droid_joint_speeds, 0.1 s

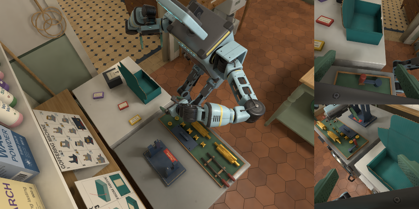R joints 106 42 -28 140 -87 89 35, 362 -102 334, 42 68 -60, 86 -52 2, 110. L joints 114 71 -81 108 -43 64 -62, 469 224 186, 1 -82 -57, -100 0 -1, 110. Torso joints 396. Base. Camera 776 696 1108, -22 -47 -85, -82 56 -9

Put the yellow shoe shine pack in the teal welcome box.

[-0.01, 0.02, 0.03, 0.01, 0.02, -0.01, -0.01, 0.00, 0.01, 0.00, 0.00, 0.02, -0.01, -0.01, 0.02, 0.00, 0.000, 0.048, -0.109, 0.08]
